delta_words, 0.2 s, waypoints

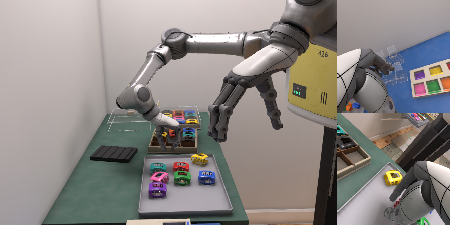R -10 484 1144, -1 100 2, 98 1 18, 6, tips 16 34 134, 17 66 135, 7 47 80, -11 43 71. L 133 201 565, 0 100 0, 94 0 35, 104, tips 9 10 133, 25 -112 135, 7 -113 135, -11 -113 131. Base. Camera 566, -1 29 96, 100 2 0

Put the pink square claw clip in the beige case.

R left 19 down 2 near 45 tipnear 1 cw 17 close 1t500500500i500500500m500500499r500500500 L right 0 B500500500
